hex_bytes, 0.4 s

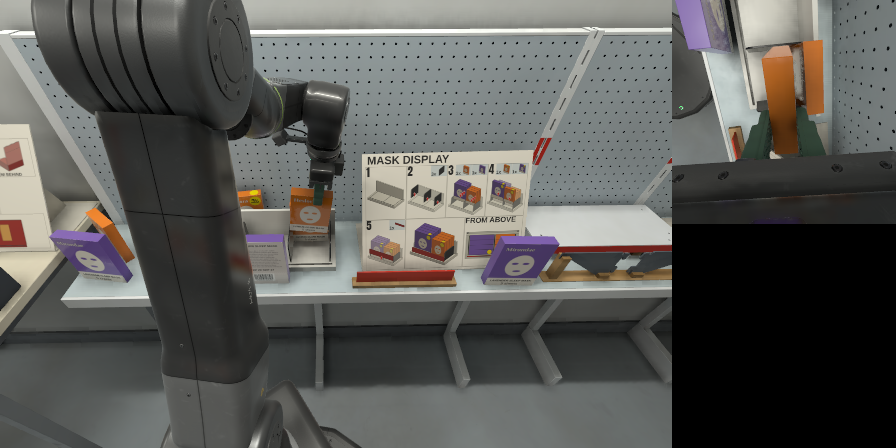R -42 444 585, -12 98 14, -1 -14 99, 24. Base. Head -36 42. Camera 653, 0 67 74, 100 0 0

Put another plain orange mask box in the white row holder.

8237FC8A380A7047DCFFF800800800800800
